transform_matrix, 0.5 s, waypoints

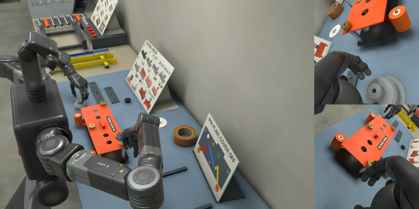R 294 -101 185, 0 0 -100, -16 99 0, 44, tips 15 17 124, 24 76 125, 6 76 125, -10 40 66, -22 39 59. L 202 545 75, 0 -1 -100, -56 83 -1, 51, tips 15 -14 124, 24 -80 126, 6 -81 125, -10 -40 66, -21 -39 60. Base. Camera 11 -1030 1063, 32 76 -56, 92 -39 1
right matrix: -0.986 -0.164 0.002 0.294 -0.164 0.986 -0.001 -0.101 -0.002 -0.001 -1.000 0.185; gripper: 0.044; thumb: 0.015 0.017 0.124; index: 0.024 0.076 0.125; middle: 0.006 0.076 0.125; ring: -0.010 0.040 0.066; little: -0.022 0.039 0.059
left matrix: -0.825 -0.565 0.001 0.202 -0.565 0.825 -0.006 0.545 0.003 -0.005 -1.000 0.075; gripper: 0.051; thumb: 0.015 -0.014 0.124; index: 0.024 -0.080 0.126; middle: 0.006 -0.081 0.125; ring: -0.010 -0.040 0.066; little: -0.021 -0.039 0.060
base: 0.000 0.000 0.000

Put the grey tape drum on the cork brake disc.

right matrix: -0.986 -0.165 0.001 0.295 -0.165 0.986 -0.002 -0.101 0.000 -0.002 -1.000 0.183; gripper: 0.043; middle: 0.006 0.075 0.125; ring: -0.010 0.041 0.066; little: -0.021 0.040 0.060
left matrix: -0.825 -0.565 0.001 0.202 -0.565 0.825 -0.005 0.545 0.002 -0.005 -1.000 0.049; gripper: 0.034; thumb: 0.015 -0.022 0.124; index: 0.024 -0.069 0.126; middle: 0.006 -0.071 0.125
